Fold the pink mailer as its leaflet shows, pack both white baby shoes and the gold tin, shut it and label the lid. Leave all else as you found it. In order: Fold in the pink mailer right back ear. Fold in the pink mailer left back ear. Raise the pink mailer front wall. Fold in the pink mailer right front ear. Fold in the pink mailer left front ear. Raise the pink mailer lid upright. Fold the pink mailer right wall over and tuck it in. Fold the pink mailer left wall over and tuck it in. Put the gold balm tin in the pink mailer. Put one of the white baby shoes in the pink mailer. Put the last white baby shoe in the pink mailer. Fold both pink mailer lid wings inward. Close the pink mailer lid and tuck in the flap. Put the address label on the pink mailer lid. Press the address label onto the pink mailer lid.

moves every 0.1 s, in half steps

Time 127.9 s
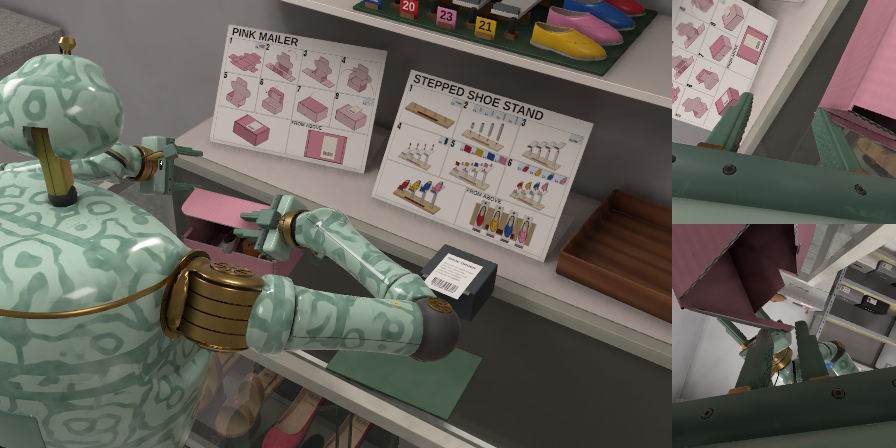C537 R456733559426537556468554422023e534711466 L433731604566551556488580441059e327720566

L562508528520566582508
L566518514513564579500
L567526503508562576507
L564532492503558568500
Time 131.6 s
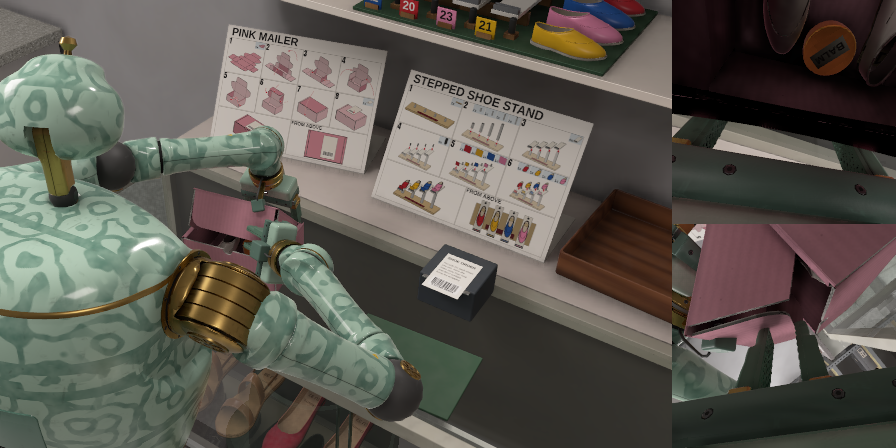C537 R459746567448528581483589459023e521736458 L471761602511596526408501538090e396704563

R501508503539500483500 L502498505527500488500
R500506500541500484500 L503500506527502488500
R498504499532500488500 L503502506525502489500
R497502496521500491500 L504506509524502490500
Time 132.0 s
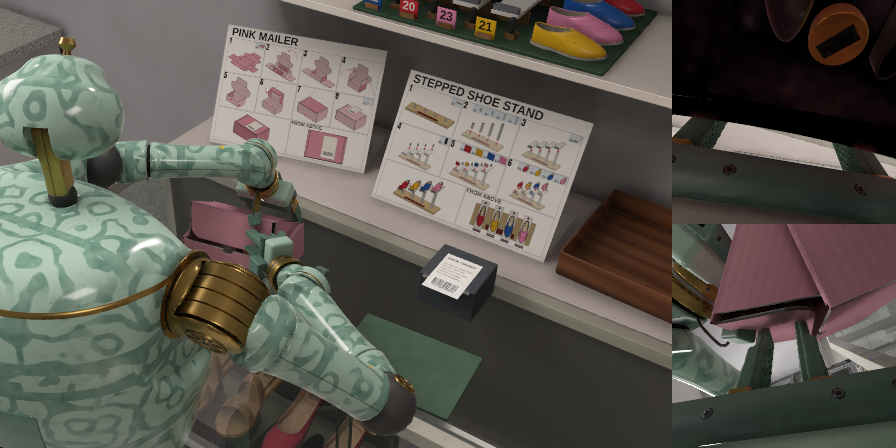C537 R459748566450513586492598481023e518739454 L472761603518590540408501539090e390706567

R499498497 L504510514521500491500
R501498498505502498500 L505510512517500494500
L502508508
hold
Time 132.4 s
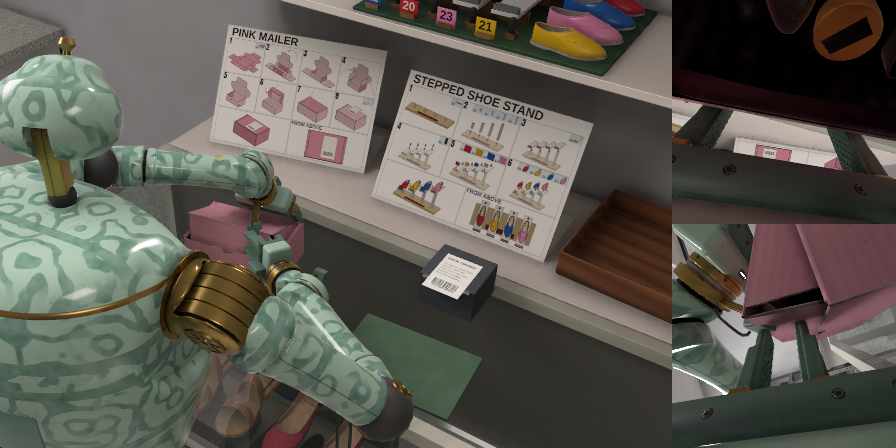C537 R459748565451507587495599489023e517740453 L472761604522583551408501539090e389708567

hold
hold
hold
R511490476500496500500 L501504510509498496500
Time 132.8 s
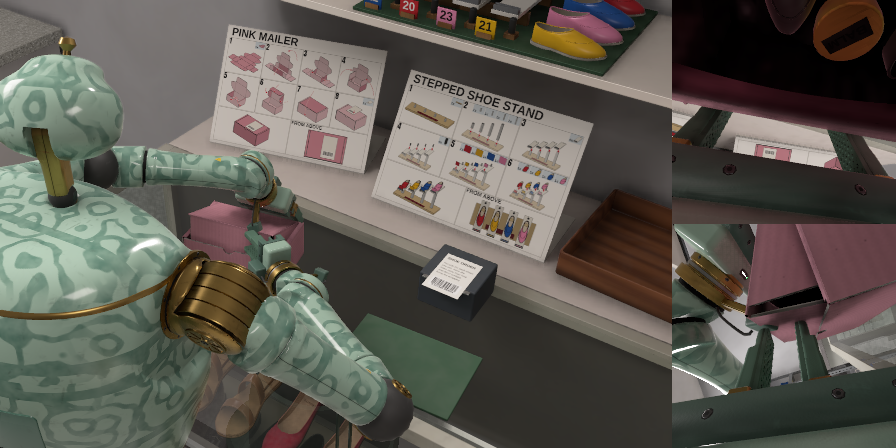C537 R459748566451507587495599489023e517740453 L472762605522583551408501539090e388708567

R524480449500494500500 L504506518516496493500
R536474440500490500500 L505508519523498492500
R543472448499486502500 L506506515526500491500
R552472456501484503500 L504502514526500490500
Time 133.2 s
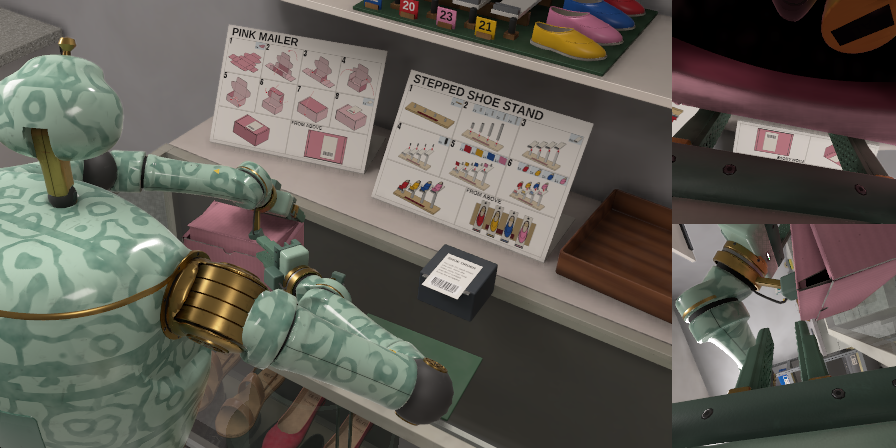C537 R467742554444507582496599489023e530724447 L474762608526573563407501538090e388709567

R558474459501486503500 L503500515527498488500
R546480466499488502500 L503498515527500488500
R530486476499492502500 L504498514526500491500
R513492489 L501500510517500494500
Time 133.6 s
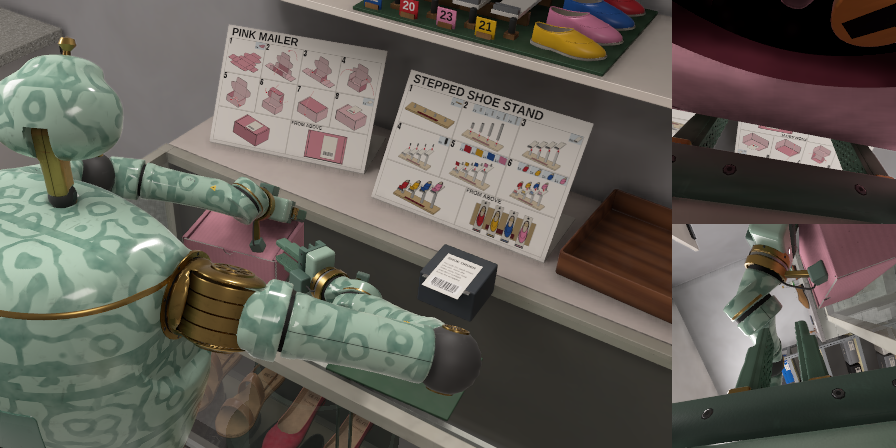C537 R475738547438506578495599489023e537705445 L474760610530561574407501538090e386712567

R504496497500498500500 L500498504506500497500
L495470493491500504500e495474513
L490434481475500511500
R498498499 L486410472463498516500
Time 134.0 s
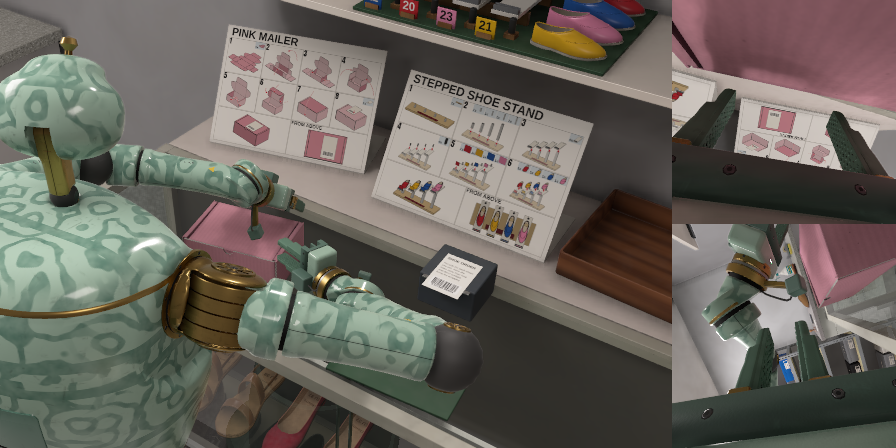C537 R476738548438506578496599489023e537705445 L473752607527570566407501537090e385707569

L485410469456500517500
L491428474462500515500
L495452484473500512500
L497474489
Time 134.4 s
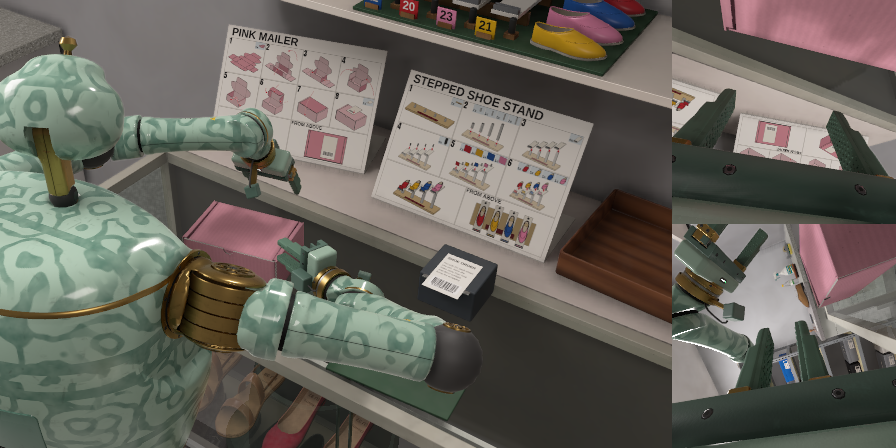C537 R476738548438506578496599489023e537705445 L471740603520585548407501537090e387697570

L497490496495500502500
hold
L500498500500500500500
R505500498501500494500
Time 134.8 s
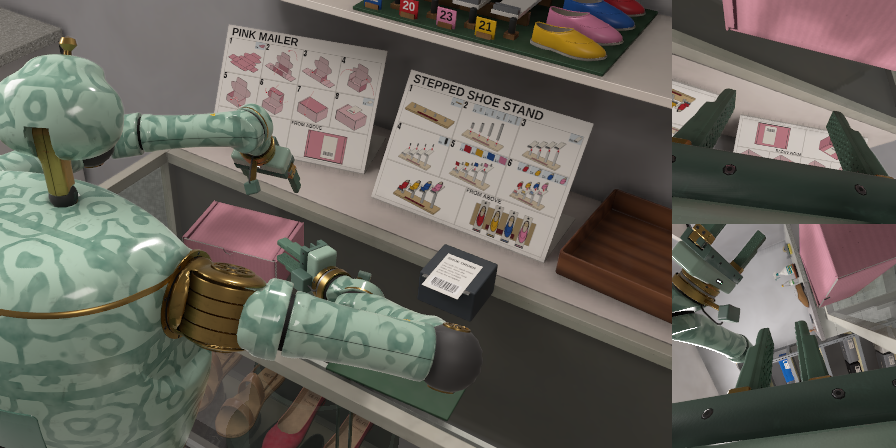C537 R476738548438506578496599489023e537705445 L471738602520586546407501537090e388696570

R529502493509504459500
R555504488516510422500
R571506485520510403500
R573504484518508400503 L498500499
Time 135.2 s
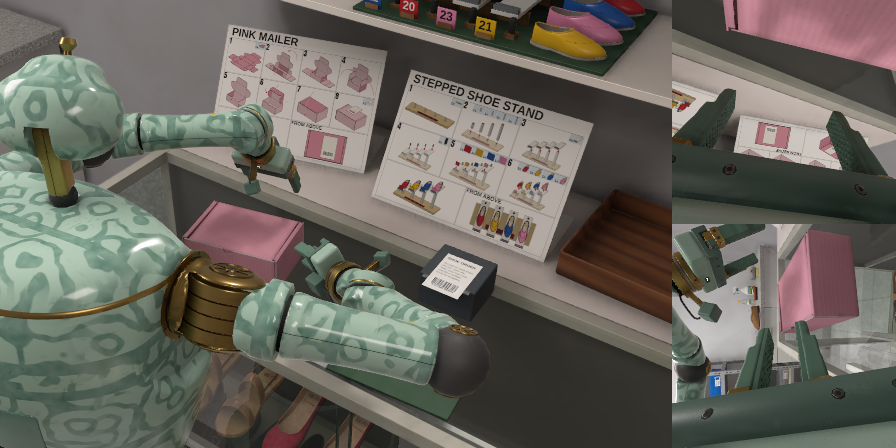C537 R488739545452528583549587499023e538699438 L471738602520586547407501537090e388696570

R574504487515506400500
R577502486512506401500
R575500485506504404500
R576500483501504404500
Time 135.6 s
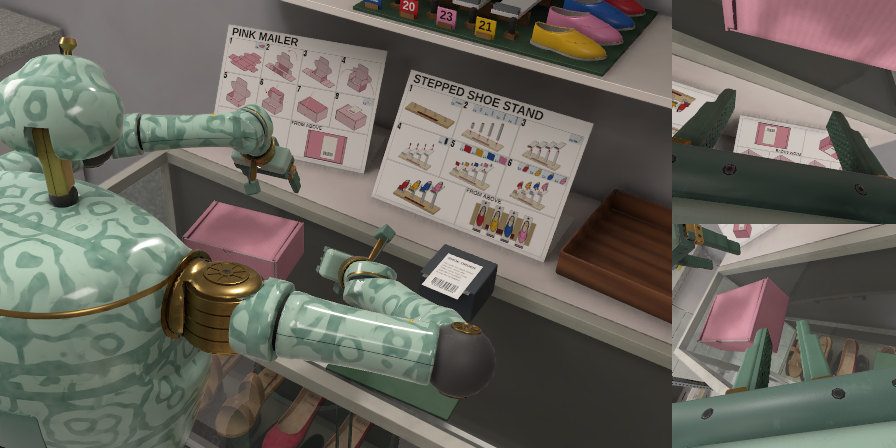C537 R504739542483545587594533501026e538691431 L471739602520586547407501537090e388696570

R577500481497502407500
R577500481495502408500
R577498481489502409500
R577496481486502412500
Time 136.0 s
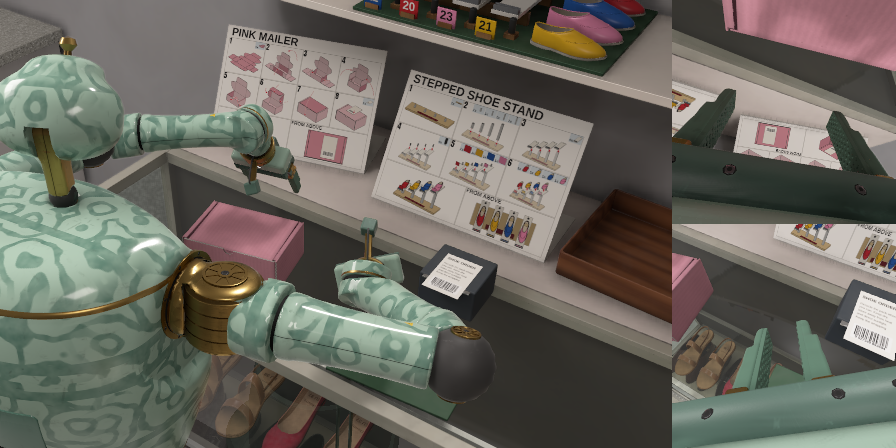C537 R518740539513550586597475501026e537690428 L471739602520586547407501537090e388696570

R577494481481504411500
R578492480477506411500
R576492479473508414500
R574494479469508416500
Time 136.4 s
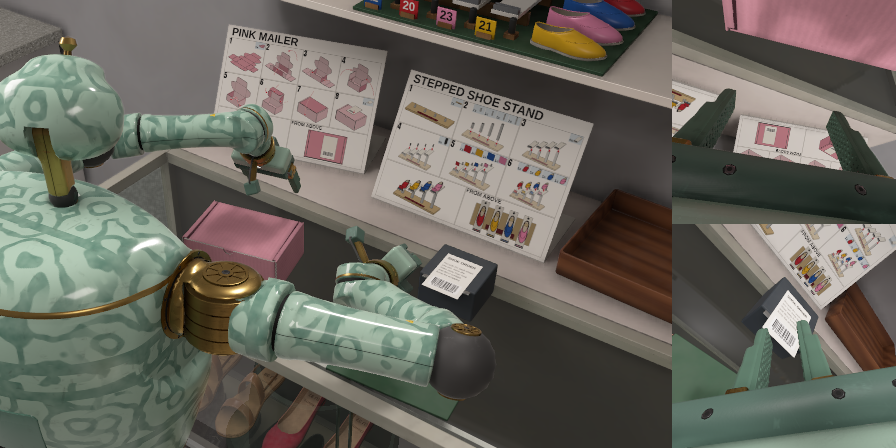C537 R537738534550542576556418509026e537691430 L471739602520586547407501537090e388696570

R558494482466508419500
R539494488466506426500e509510542
R519496495478504453500
R505498498492502482500
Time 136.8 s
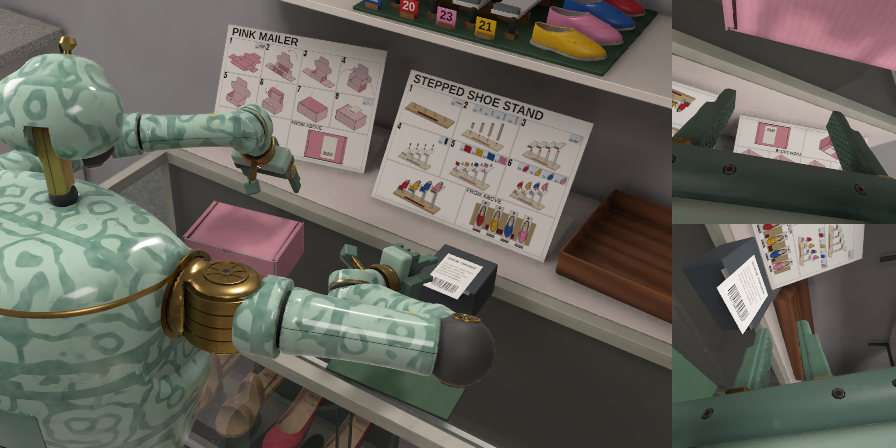C537 R544736532568530567517405525026e539692436 L471739602520586547407501537090e388696570

hold
hold
hold
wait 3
R499500502
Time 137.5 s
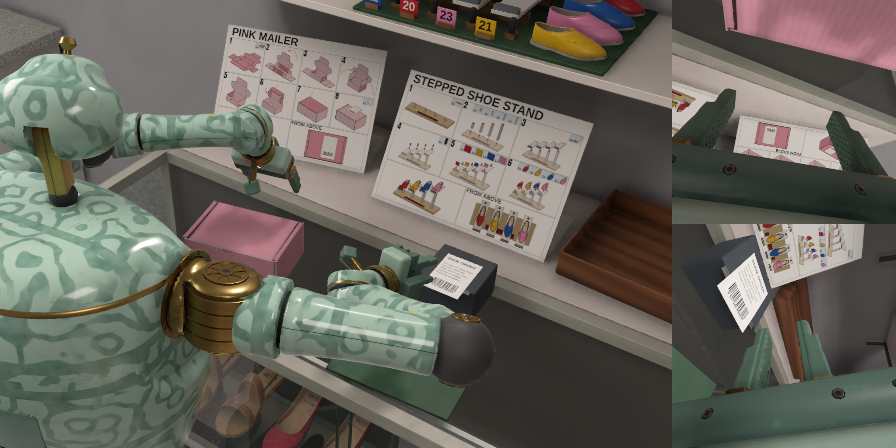C537 R544737532569530566517405525026e539693437 L471739602520586547407501537090e388696570

hold
hold
hold
R506520506507478504500
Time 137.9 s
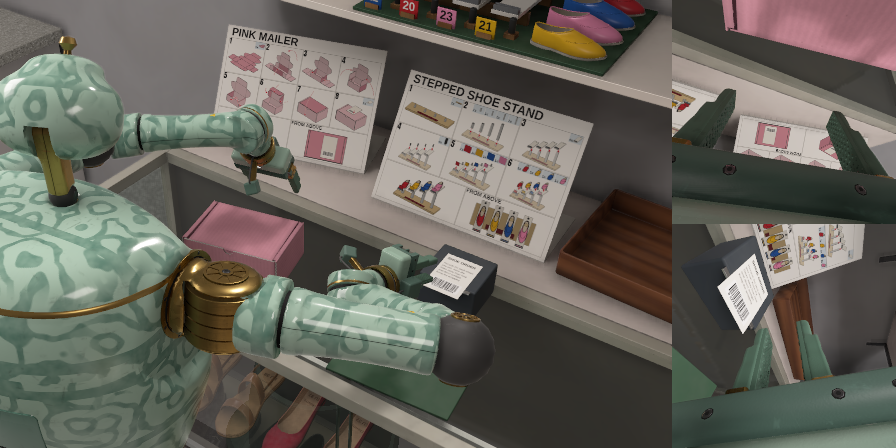C537 R544737533568529568517405524026e539693437 L471739602520586547407501537090e388696570

R511542513512454507500
R514552512515444506500
R510552510515444506500
R507550508512448507500
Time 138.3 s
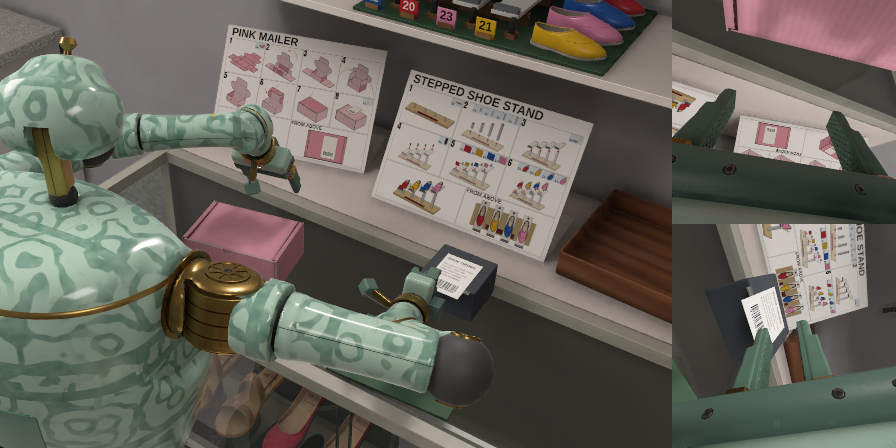C537 R547747536536523591513403519026e537692428 L471738602520586547407501537090e388696570

R506546506510452506500
R510542510509458505500
R518538521506464506500
R518530529504474505500
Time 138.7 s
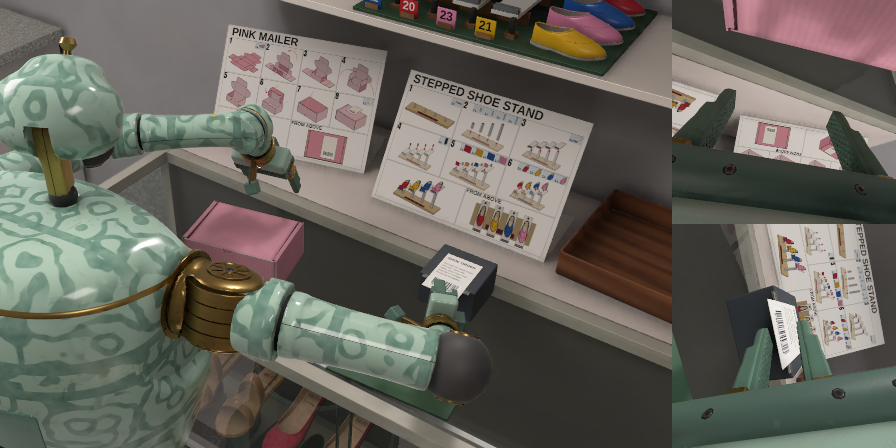C537 R550756540508518598512402516026e537696432 L471738602520586547407501537090e388696570

R515516527
R510504519500496500474
hold
R502498501
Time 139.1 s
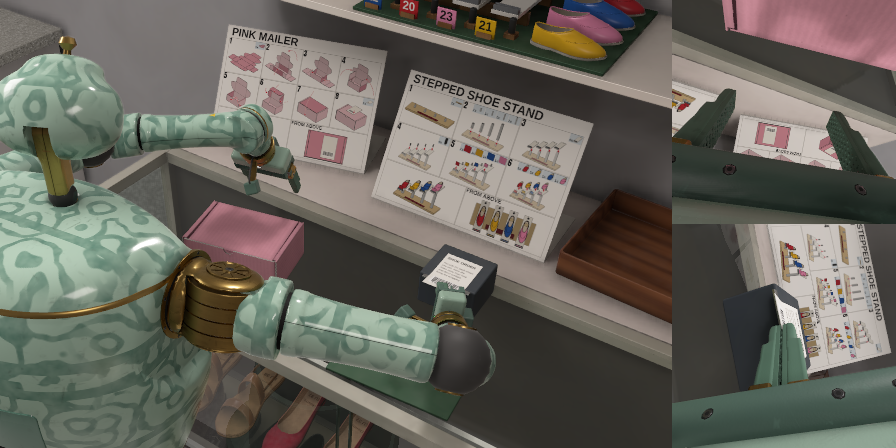C537 R552757543505517598511402516000e538698438 L471738602520586547407501537090e388696570

hold
hold
hold
R499494497 L494498494491472495485
R497486496 L488498489480444491470
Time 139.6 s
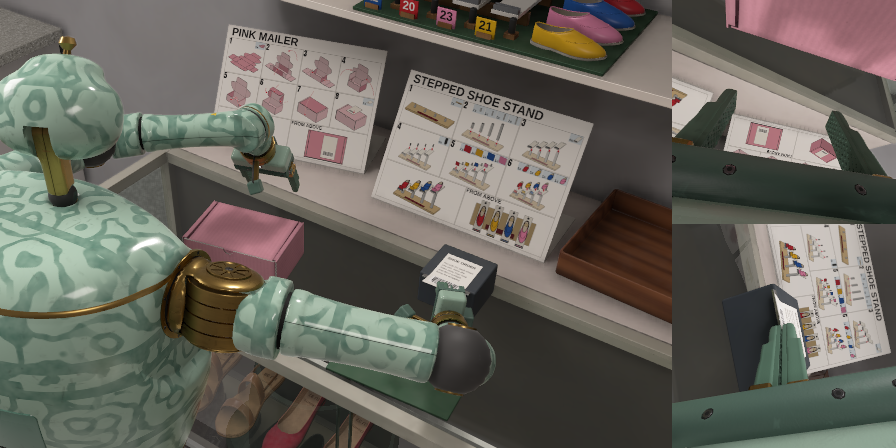C537 R552756543505517598511402516000e538697437 L470739602516588545403505524072e388696570

R496478495 L485498482476430489500
R494470490502500501500 L483498481476430489485
R488436484509500496500 L486498480476430489500
R479408481515500490500 L487500481476432489485
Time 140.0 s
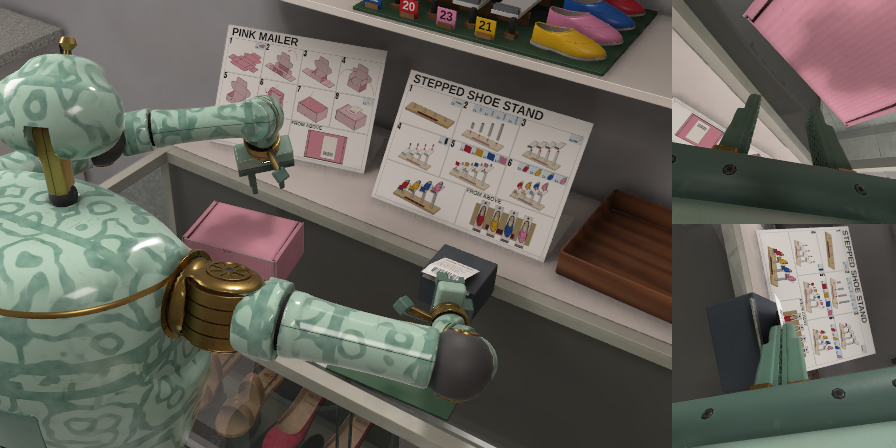C537 R550746541505513599509401513000e538694432 L467739598503594533405513473032e393693567

R449412492516496488500 L486498480476430489500
R417438508514492492500 L486498480476430489485
R394466525510490494500 L487498481476430489500
R387488530506488497500e507506529 L490500481476430489485e498486503
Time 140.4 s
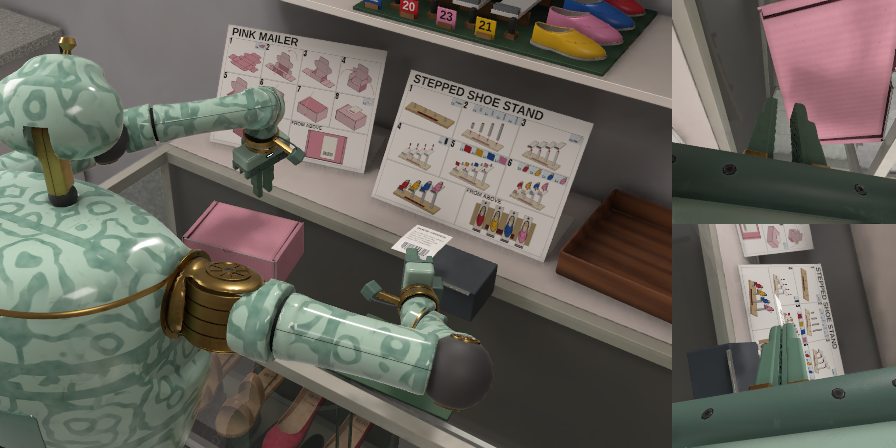C537 R533735543501505600503400505000e536692427 L465738594499599516431511428000e395692566

R384496531505488498500 L490498481476430489500
R385496529505488498500 L491496483478436490500
R385500529504488497500 L493498487486460492500
R385500529504488497500 L497498494495484497500
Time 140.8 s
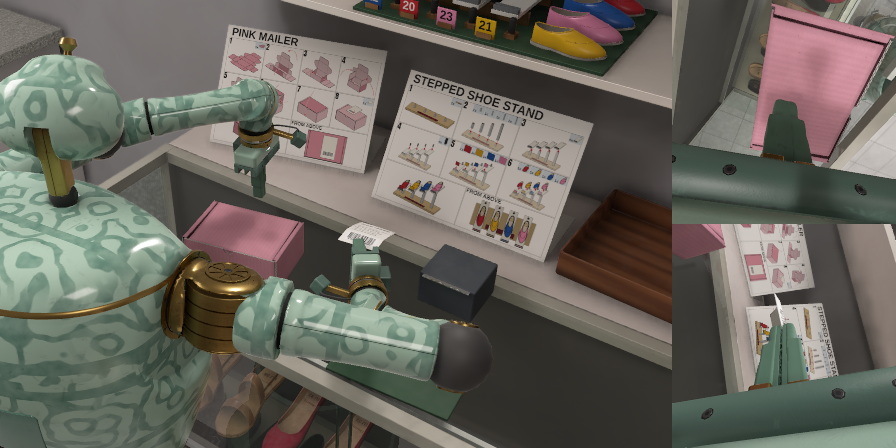C537 R508735549492502600502400502000e538695437 L463738591502600503463503407000e393690568

R387502533504488497500e503526575
R389504534504490497500e499526587 L500500500
R392510540503492499500
R392514545
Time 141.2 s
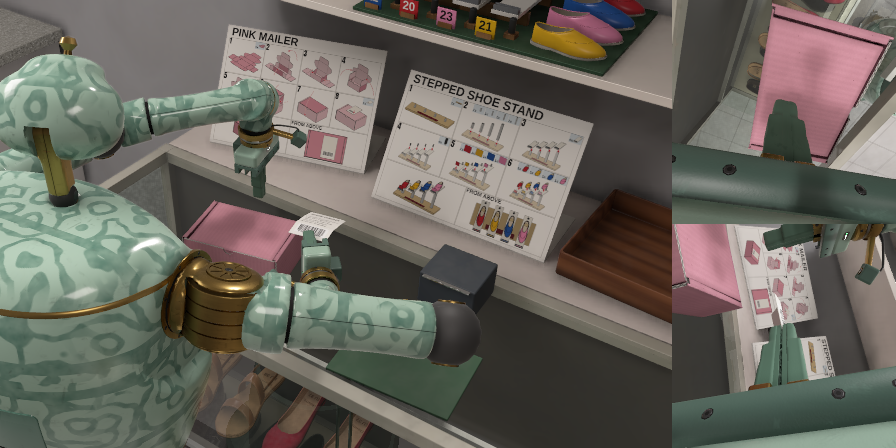C537 R485737557486500599501400500000e538702454 L463738591501600503463503407000e393690568

R395520549
R401522550e461550602 L500498500
R399524553e451550603
R404522552e444548590
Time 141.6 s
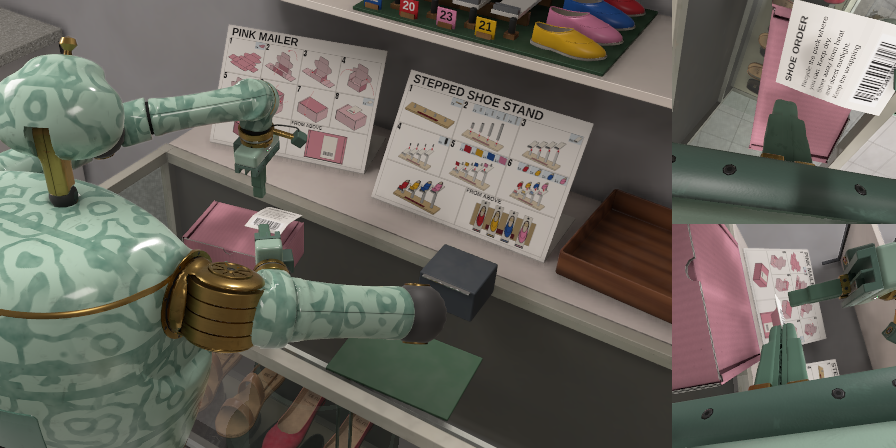C537 R466741567486499599501400500000e530713476 L464738591501600503463503407000e393690568

R426518538e453538563
R451510523e466522540
R476504510e485510519
hold
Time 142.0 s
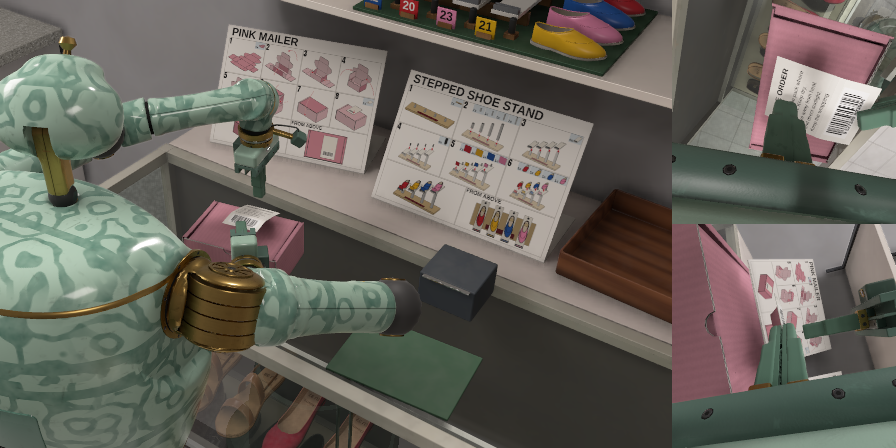C537 R454744573486500599501400500000e522719486 L463738591501600503463503407000e393690568

hold
hold
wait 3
R501498498
hold
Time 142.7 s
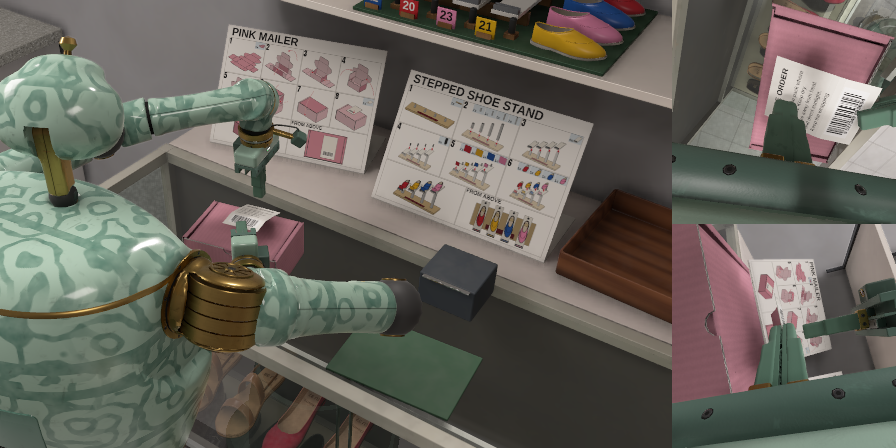C537 R455744573486500599501400500000e522719486 L463738591501600503463503407000e393690568

hold
hold
R500514500 L497528496
R501530503498500499500 L497556494
R499538502486500504500 L498570492
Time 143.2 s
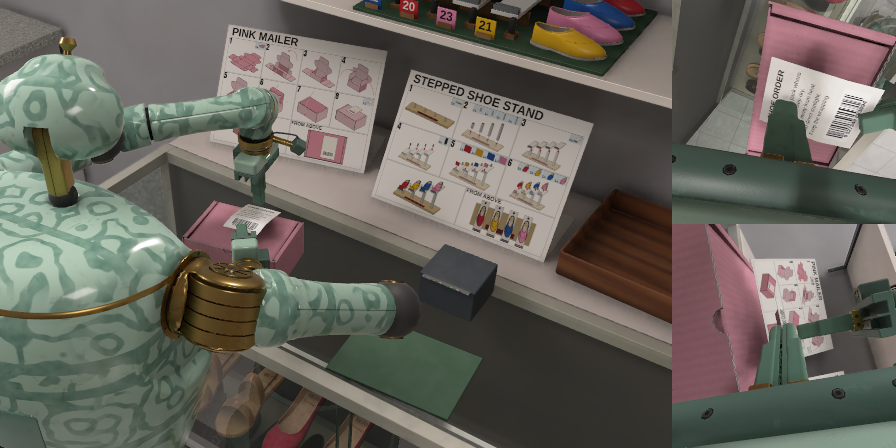C537 R455747573486500599501400500000e521720486 L463744590501600503463503407000e393693568

R497536498474500510500 L498566492
R497524494471500511500 L498552495
R497512494476500510514e508478507 L499534497
R499502497485500506500 L500516500
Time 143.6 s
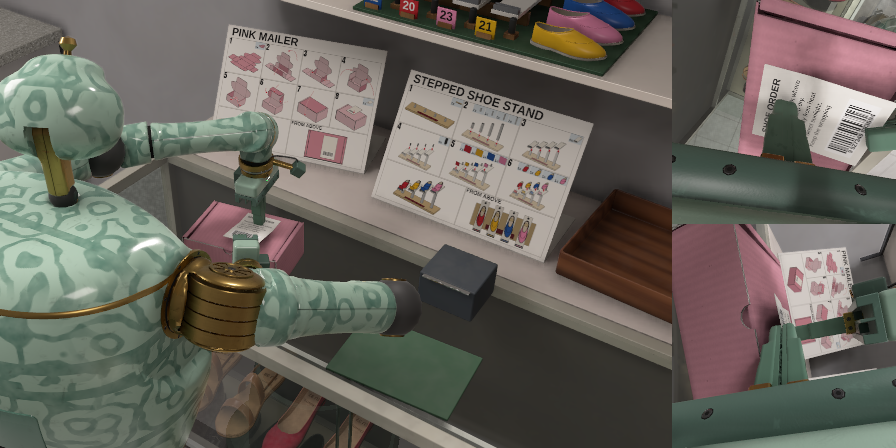C537 R454752573485515598507402516000e522718486 L463754590501600503463503407000e393700567

R499494497
hold
R501496494
R504494472
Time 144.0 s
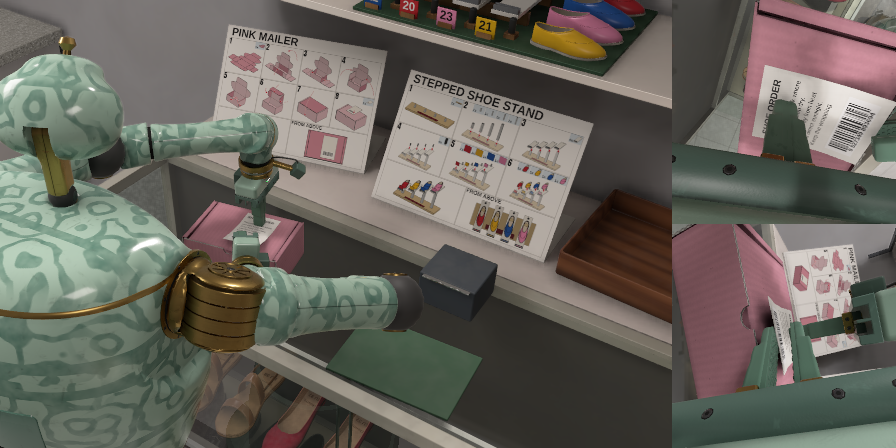C537 R454752572485519597509403521014e523717486 L463755590502600503463503407000e393700567

R508488445500500500511
R511480432
R512472433500500500525
R509464439e525482459
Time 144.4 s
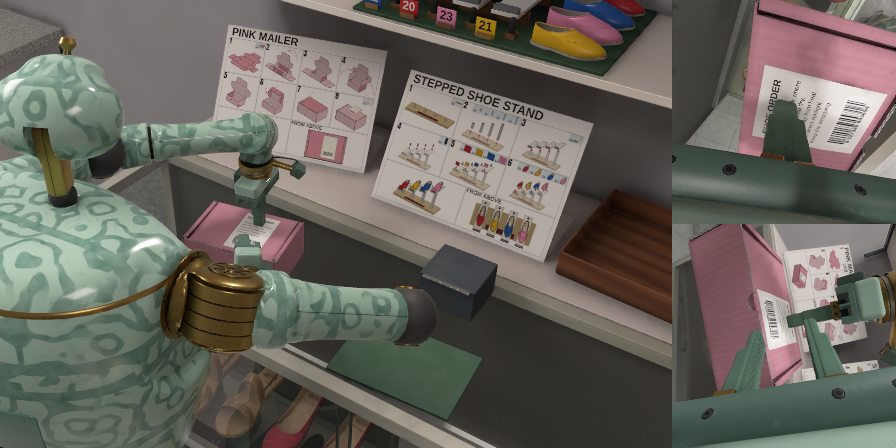C537 R456748559485520597508403521050e528716477 L463755590502600503463503407000e392700567

R508462445e522480464
R505472466
hold
hold
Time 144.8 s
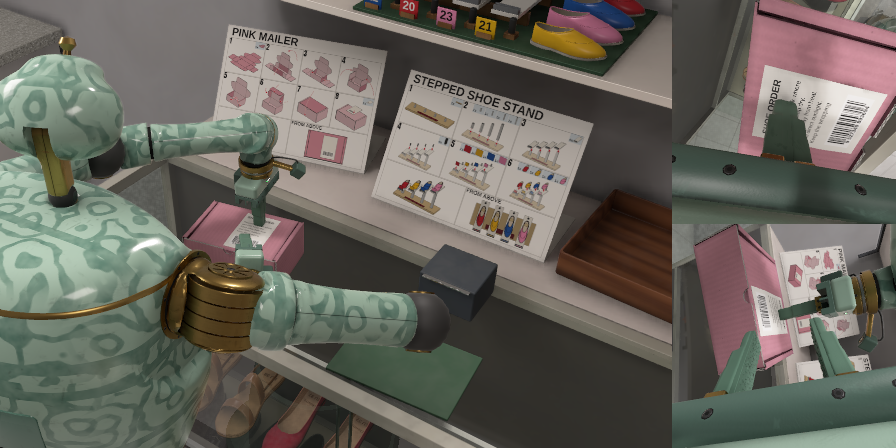C537 R458743551485520597508403521050e531713472 L463755590502600503463503407000e392700567

hold
hold
hold
L499488497
L496474491500500500534
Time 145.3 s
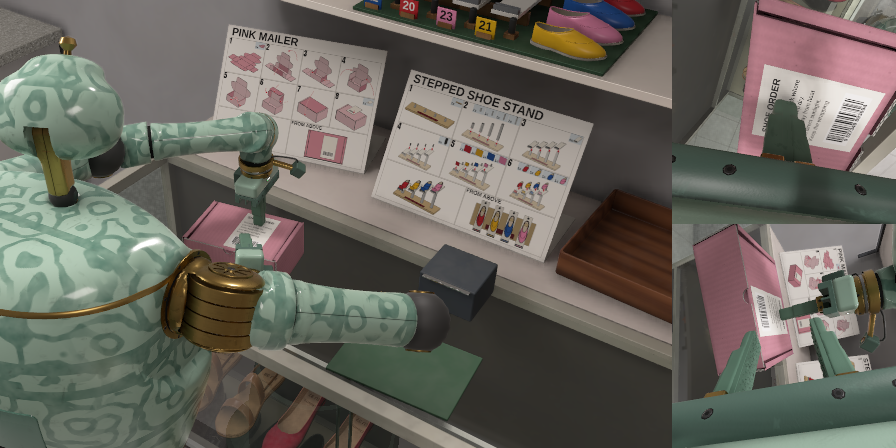C537 R458743552485520597508403521050e531714472 L463754589502600503463503407000e392699567

L483476461
L471490433
L475508442
L485520466
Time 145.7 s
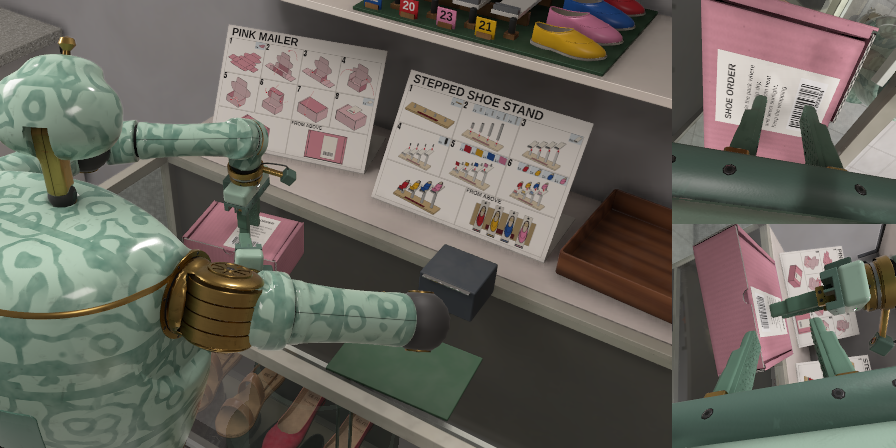C537 R457743552485520597508403521050e531713472 L459753579502600503463504407034e385699571

L494526485
L498522495
L500512500
L500500500
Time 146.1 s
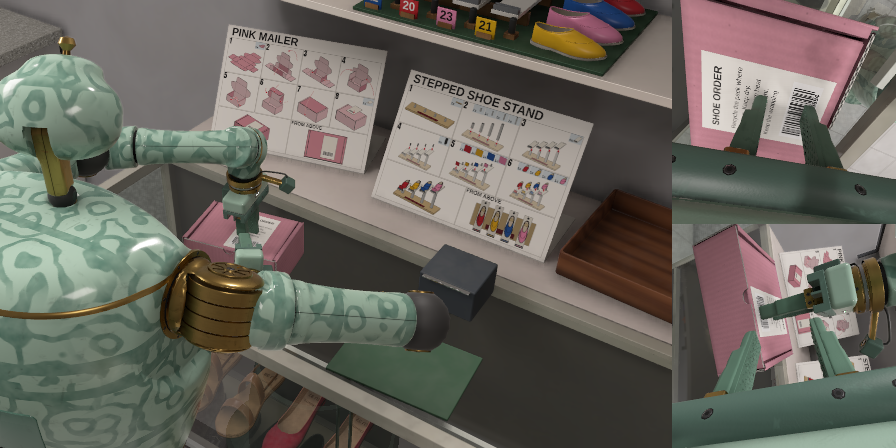C537 R457742551485519597508403521050e531713472 L458756578502600503463504407034e385701571

L497464501
L492422502500500500516
L466410504
L439422507500502500521
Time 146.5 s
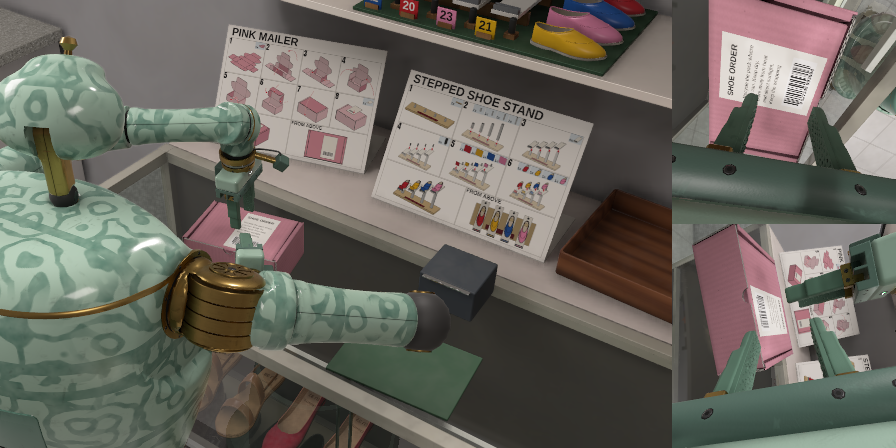C537 R458743552485519597508403521050e531713472 L454742578502600504463504407065e381694573

L417444513497500501500
L409460515497500501509
L421474513
L448484507
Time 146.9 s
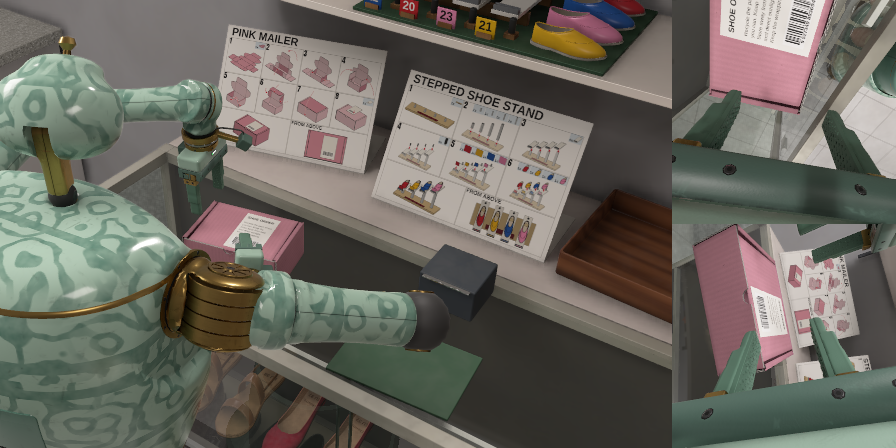C537 R457743552485520597508403521050e531713472 L437734581502600503463504407081e365688578

L475492504
L493498501
hold
hold
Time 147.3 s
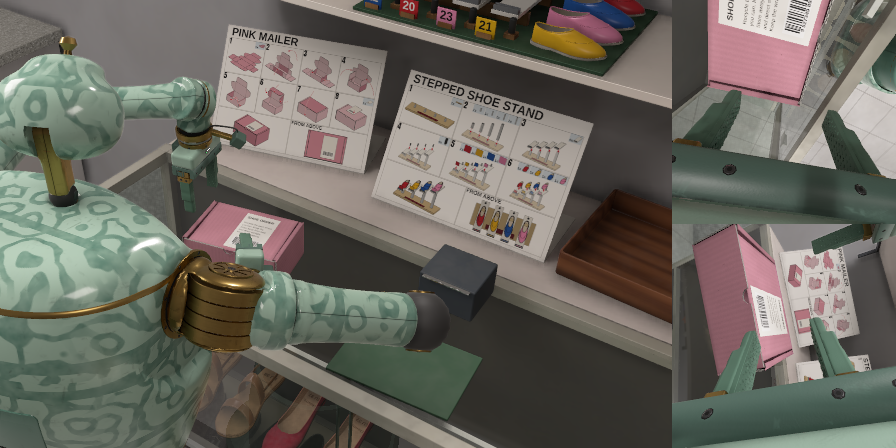C537 R458743552485520597508403521050e531713472 L435734582502600503463503407081e362687579

hold
hold
hold
hold
